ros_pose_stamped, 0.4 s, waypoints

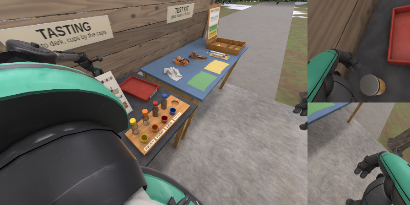R 519 -135 312, 0 0 -100, 99 14 0, 50, tips 15 14 124, 24 79 125, 6 79 126, -10 40 66, -21 39 59. L 258 816 138, -4 -18 -98, -63 -76 17, 66, tips 15 -6 124, 24 -87 125, 6 -87 125, -10 -40 66, -21 -39 60. Base. Head 45 45. Camera 74 58 583, 47 50 -73, 71 -71 -3
right_pose: {position: {x: 0.5191, y: -0.1347, z: 0.3116}, orientation: {x: -0.656, y: -0.755, z: -0.001, w: 0.001}}
right_gripper: {position: 0.0504}
right_thumb: {thumb_x: 0.0154, thumb_y: 0.0137, thumb_z: 0.1245}
right_index: {index_x: 0.0236, index_y: 0.0791, index_z: 0.1254}
right_middle: {middle_x: 0.0061, middle_y: 0.0790, middle_z: 0.1257}
right_ring: {ring_x: -0.0101, ring_y: 0.0400, ring_z: 0.0659}
right_little: {little_x: -0.0211, little_y: 0.0395, little_z: 0.0590}
left_pose: {position: {x: 0.2575, y: 0.8160, z: 0.1376}, orientation: {x: 0.937, y: -0.336, z: 0.010, w: 0.094}}
left_gripper: {position: 0.0662}
left_thumb: {thumb_x: 0.0146, thumb_y: -0.0060, thumb_z: 0.1245}
left_index: {index_x: 0.0238, index_y: -0.0868, index_z: 0.1253}
left_middle: {middle_x: 0.0061, middle_y: -0.0875, middle_z: 0.1252}
left_ring: {ring_x: -0.0097, ring_y: -0.0399, ring_z: 0.0660}
left_little: {little_x: -0.0213, little_y: -0.0387, little_z: 0.0597}
base: {forward: 0.0000, left: 0.0000, turn_left: 0.000}
head: {pan: 0.783, tilt: 0.785}

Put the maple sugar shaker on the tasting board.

right_pose: {position: {x: 0.5192, y: -0.1347, z: 0.3115}, orientation: {x: -0.656, y: -0.755, z: -0.001, w: 0.001}}
right_gripper: {position: 0.0503}
right_thumb: {thumb_x: 0.0155, thumb_y: 0.0137, thumb_z: 0.1245}
right_index: {index_x: 0.0236, index_y: 0.0799, index_z: 0.1253}
right_ring: {ring_x: -0.0102, ring_y: 0.0399, ring_z: 0.0658}
right_little: {little_x: -0.0215, little_y: 0.0396, little_z: 0.0585}
left_pose: {position: {x: 0.2558, y: 0.8174, z: 0.1204}, orientation: {x: 0.938, y: -0.335, z: 0.009, w: 0.092}}
left_gripper: {position: 0.0660}
left_thumb: {thumb_x: 0.0146, thumb_y: -0.0059, thumb_z: 0.1245}
left_index: {index_x: 0.0238, index_y: -0.0870, index_z: 0.1253}
left_middle: {middle_x: 0.0060, middle_y: -0.0869, middle_z: 0.1252}
left_ring: {ring_x: -0.0097, ring_y: -0.0398, ring_z: 0.0659}
left_little: {little_x: -0.0211, little_y: -0.0386, little_z: 0.0598}
base: {forward: 0.0000, left: 0.0002, turn_left: 0.000}
